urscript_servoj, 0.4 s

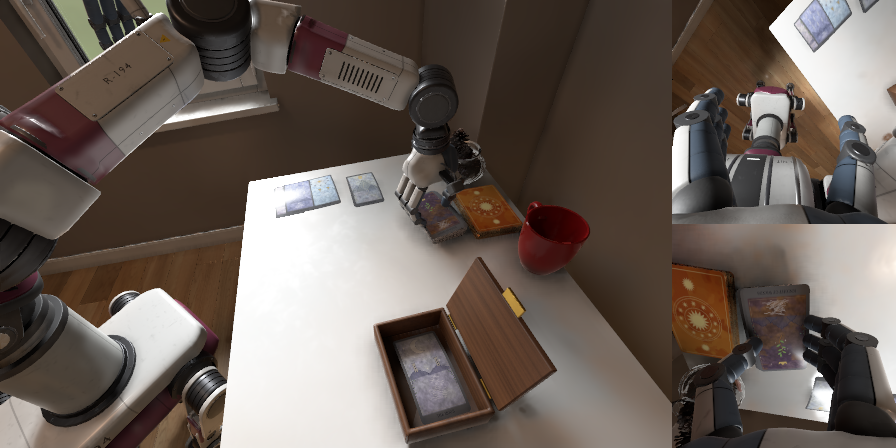R joints 130 -5 -55 75 -116 60 -27, 676 -485 53, 7 -5 -100, -84 54 -8, 47, tips 0 -35 145, 23 31 147, 0 30 146, -23 30 146. L joints 153 5 93 88 130 97 -3, 455 -69 374, 0 0 -100, 0 -100 0, 126, tips 0 76 145, 23 -74 147, 0 -74 147, -23 -74 147. Torso joints 90. Camera 209 -676 512, 50 50 -70, 61 -78 -12
servoj([2.2706, -0.0786, -0.9639, 1.3028, -2.0166, 1.0483, -0.4636]) # right
rq_move(160) # right
set_thumb([0.000, -0.035, 0.145]) # right
set_index([0.023, 0.031, 0.147]) # right
set_middle([0.000, 0.030, 0.146]) # right
set_ring([-0.023, 0.030, 0.146]) # right
servoj([2.6734, 0.0874, 1.6311, 1.5336, 2.2641, 1.6965, -0.0570]) # left
rq_move(0) # left
set_thumb([0.000, 0.076, 0.145]) # left
set_index([0.023, -0.074, 0.147]) # left
set_middle([0.000, -0.074, 0.147]) # left
set_ring([-0.023, -0.074, 0.147]) # left
set_torso([0.090])

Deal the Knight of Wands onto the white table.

servoj([2.2758, -0.0818, -0.9660, 1.3081, -2.0174, 1.0489, -0.4649]) # right
rq_move(190) # right
set_thumb([0.000, -0.024, 0.143]) # right
set_index([0.023, 0.026, 0.146]) # right
set_middle([0.000, 0.026, 0.146]) # right
set_ring([-0.023, 0.026, 0.146]) # right
servoj([2.6742, 0.0874, 1.6315, 1.5337, 2.2643, 1.6968, -0.0567]) # left
